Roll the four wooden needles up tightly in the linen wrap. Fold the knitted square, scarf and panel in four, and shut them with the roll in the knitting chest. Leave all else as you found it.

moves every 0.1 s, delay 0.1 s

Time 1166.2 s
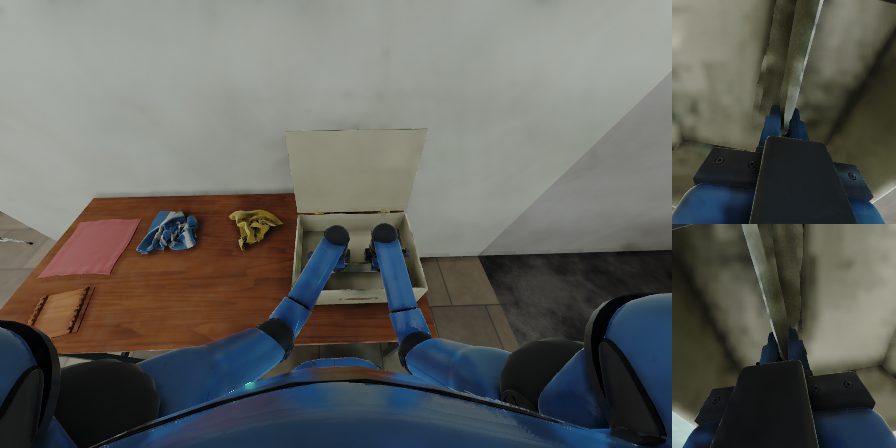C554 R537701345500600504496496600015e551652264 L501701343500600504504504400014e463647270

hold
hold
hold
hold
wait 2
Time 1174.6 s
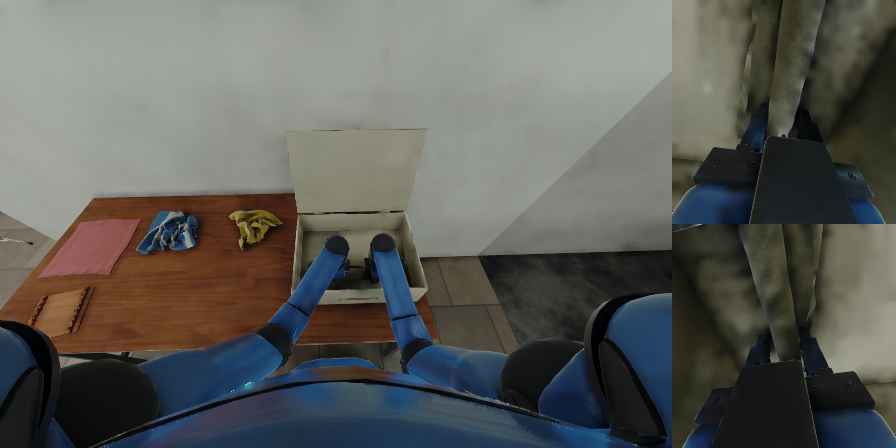C554 R538710339500600500496500600044e551653260 L501710337500600500504500400043e462648267

R500499496 L500500495
R500499496 L500500495
R500500495 L500500495
R501500495 L501500496
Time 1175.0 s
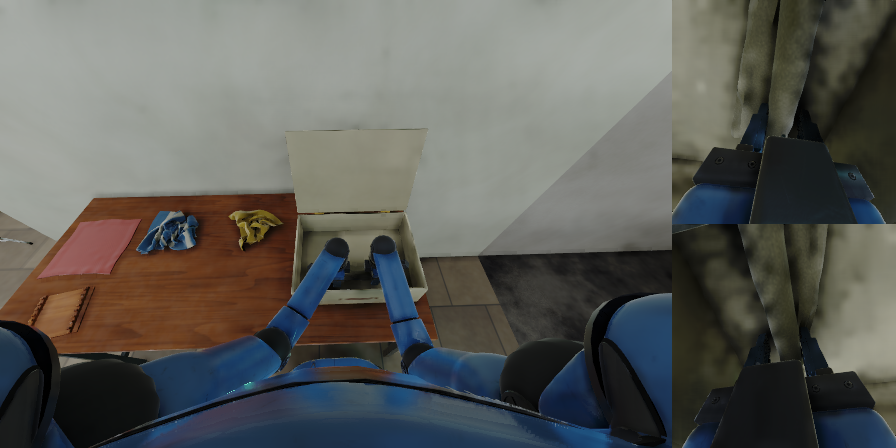C554 R538710337500600500496500600044e552653258 L501710335500600500504500400043e462649266

R501500495 L501500496
R500500496 L500500496
R500500497 L500499496
R500500497 L500499496
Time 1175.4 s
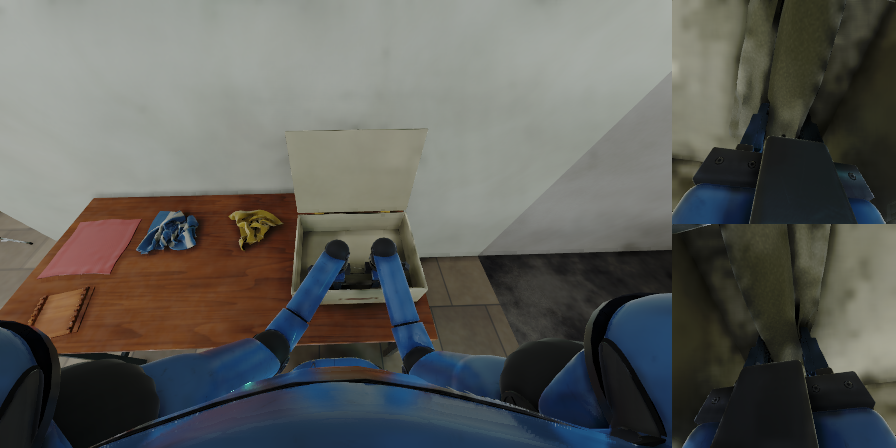C554 R538710335500600500496500600044e552653257 L502710333500600500504500400043e461649265

R500500497 L500500497
R500500497 L500501498
L500500499
hold
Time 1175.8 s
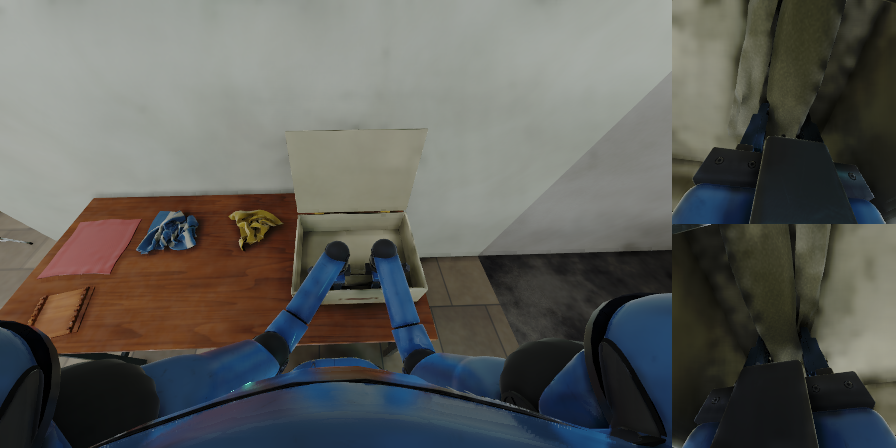C554 R538710334500600500496500600044e552654255 L502710332500600500504500400043e461650264

hold
hold
hold
R500499500
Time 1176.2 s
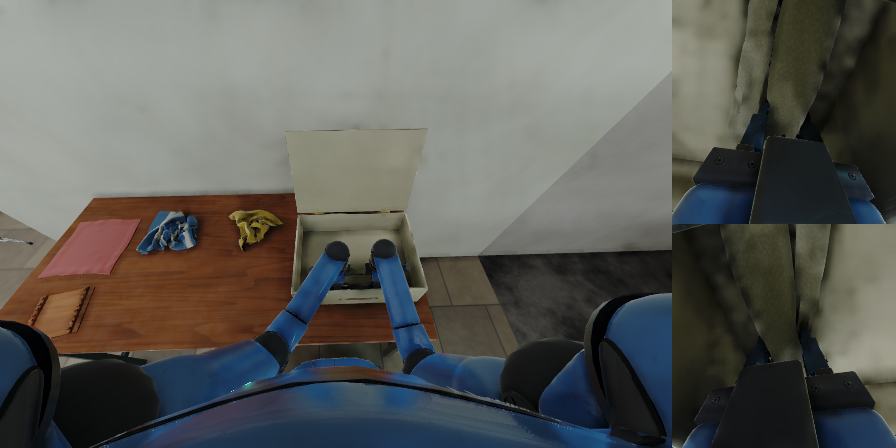C554 R538710334500600500496500600044e552654255 L502710332500600500504500400043e461650264

hold
hold
hold
hold
hold
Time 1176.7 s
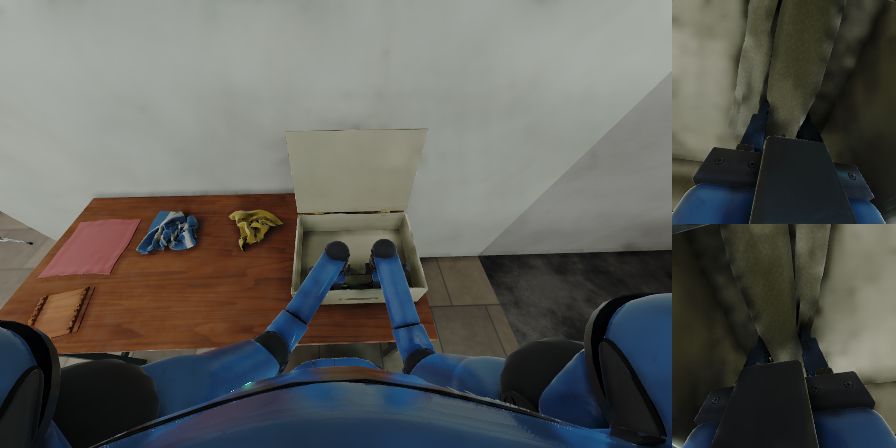C554 R538710334500600500497500600044e552654255 L502710332500600500504500400043e461650264

hold
hold
hold
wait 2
R500500500500500500504 L500500500500500500505
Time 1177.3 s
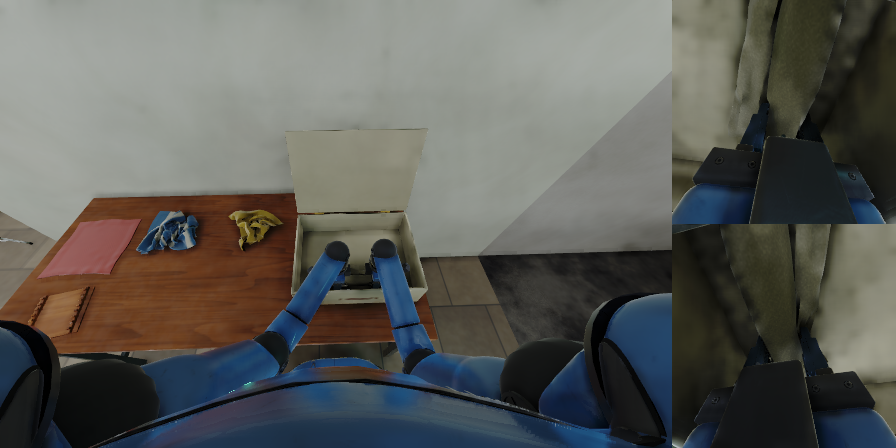C554 R538710334500600500497500600044e552654255 L502710332500600500504500400043e461650264

R500500501 L500500501
R500500502 L500499502
R500499503 L500498504
R500498504 L499497504
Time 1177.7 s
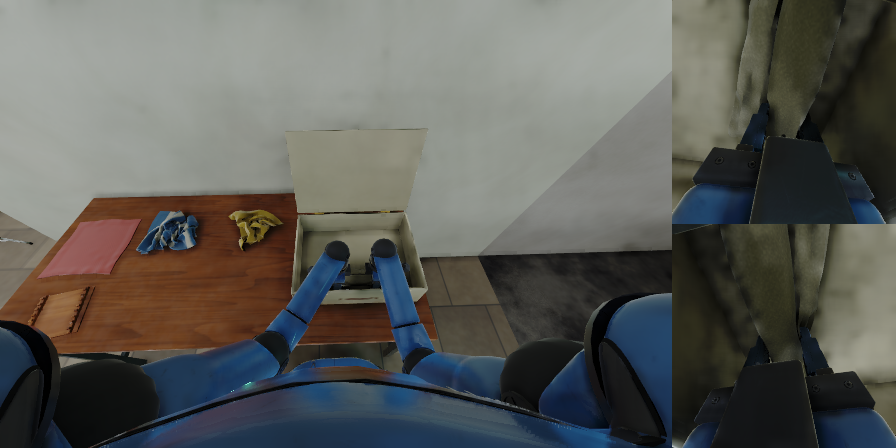C554 R538710335500600500496500600048e552654256 L502710333500600500504500400047e461650264

R500497504 L499496504
R500496504 L500496504
R499496504 L500496503
R499496504 L500496504
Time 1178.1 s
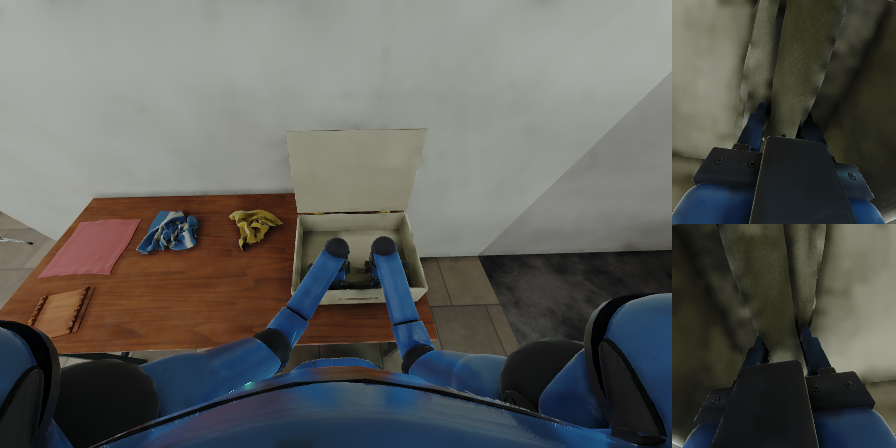C554 R538709336500600500497500600048e552653258 L502709335500600500504500400048e462649266

R500496504 L500496505
R500496505 L500496504
R500497505 L500497504
R500497505 L500497505
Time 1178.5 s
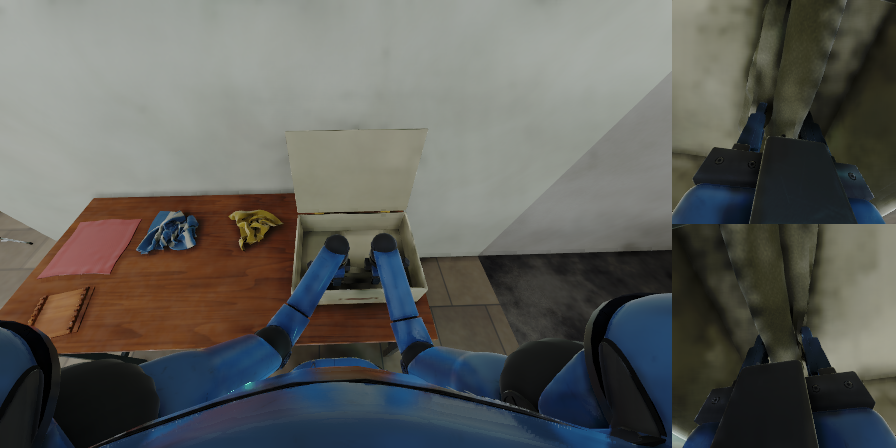C554 R538707339500600500497500600048e551653260 L501707337500600500504500400048e462648267

R500496505 L500497506
R500497506 L500496506
R500498506 L500497506
R499498506 L499498506
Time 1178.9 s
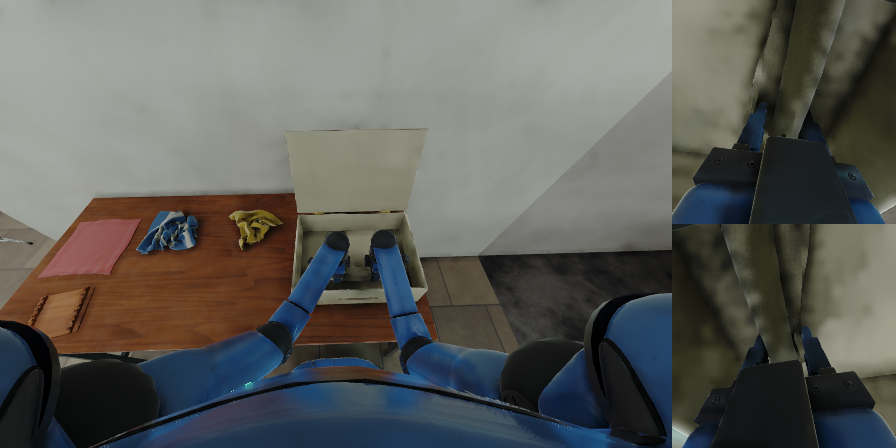C554 R538706341500600500497500600048e551652263 L501706339500600500504500400048e463647270

R499498506 L499498506
R500498505 L500498505
R500498504 L500498504
L500499502
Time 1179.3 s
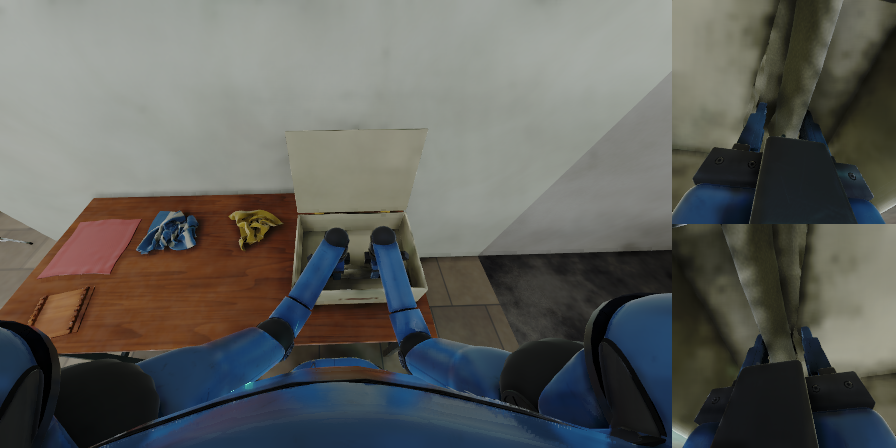C554 R537705343500600500497500600048e551652265 L501705342500600500504500400048e464647271

hold
hold
hold
L500500500
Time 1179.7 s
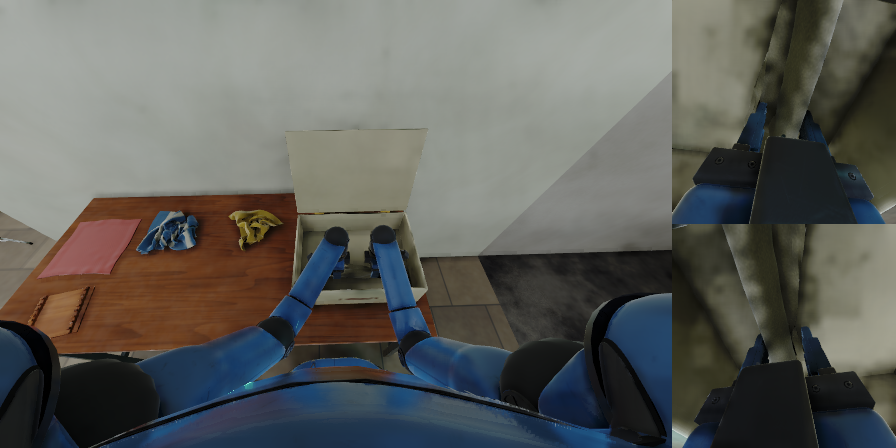C554 R537705344500600500497500600048e551652265 L501705342500600500504500400048e464647272

hold
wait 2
R500499501 L500499501
R500498502 L500498502
R500498503 L500498503
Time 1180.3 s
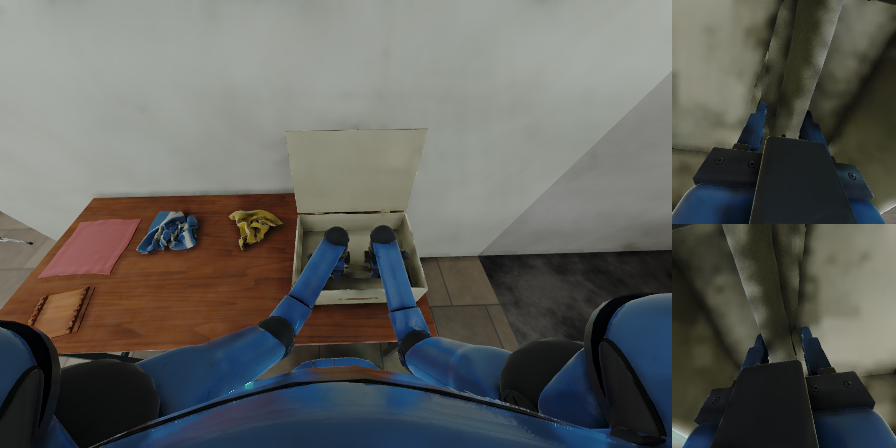C554 R537705344500600500497500600048e551652266 L501705343500600500504500400048e464646272

R500498504 L500498504
R500497505 L500497505
R500497505 L500497505
R500498505 L500497505
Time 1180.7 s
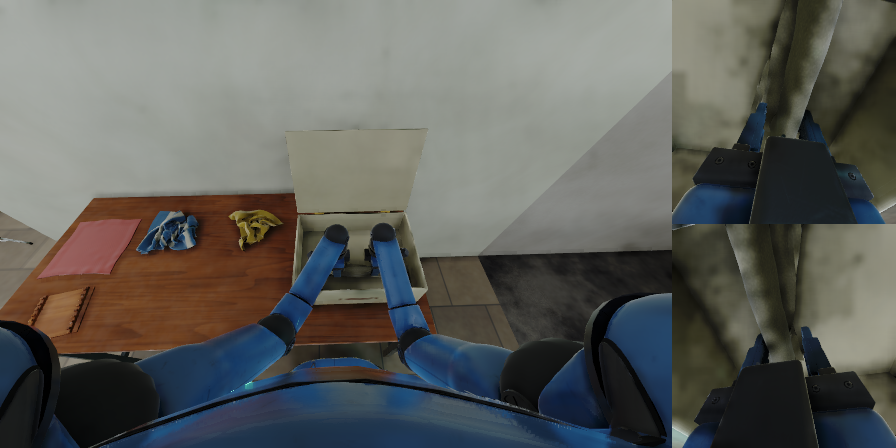C554 R537704346500600500497500600048e550651267 L501704344500600500504500400048e464646274

R499498506 L500498506
R499498507 L499498506
R500498507 L499499507
R500499507 L500499508
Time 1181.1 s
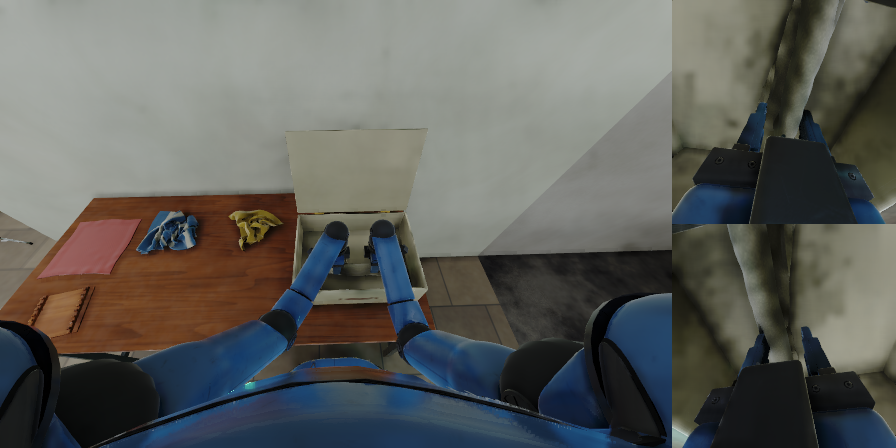C554 R537703349500600500496500600048e550650270 L501703347500600500504500400048e465644276

R500499507 L500499508
R500499507 L499499507
R500500507 L500499506
R500500506 L500500506
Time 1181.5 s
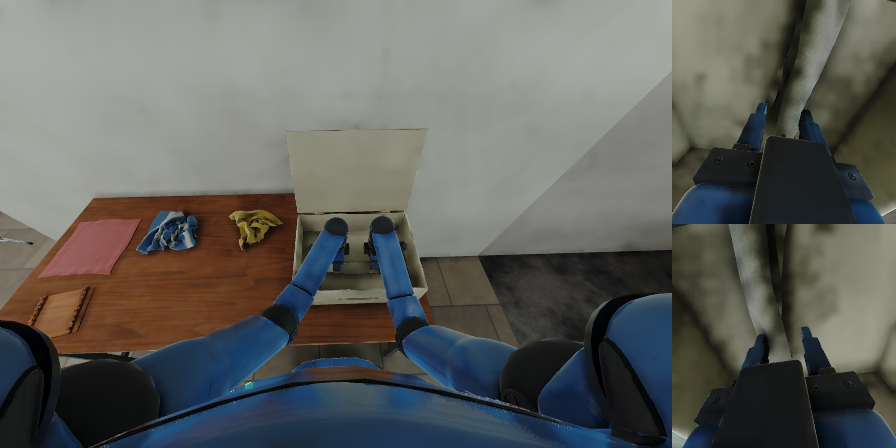C554 R537703351500600500496500600048e550650273 L501703350500600500504500400048e466643278

R500500506 L500500505
R499500505 L500500504
R500500503 L500500504
hold
